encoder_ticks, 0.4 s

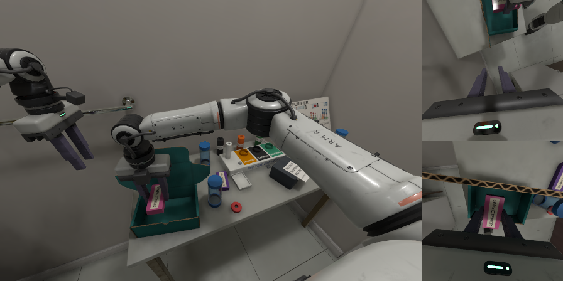R joints 97 8 -100 80 -81 82 -92, 472 12 137, -1 0 -100, -29 -96 1, 49. L joints 116 15 -124 51 -54 87 -79, 602 186 260, 0 0 -100, -96 28 0, 34. Torso joints 394. Base. Camera 150 -37 560, 74 -34 -58, -42 -91 0
3152,2133,908,2956,1124,2986,1003,49,3370,2223,633,2630,1436,3039,1147,34,394,0,0,2048

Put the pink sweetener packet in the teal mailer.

3127,2099,900,2902,1110,2970,972,47,3370,2224,633,2630,1436,3039,1147,34,394,0,0,2048
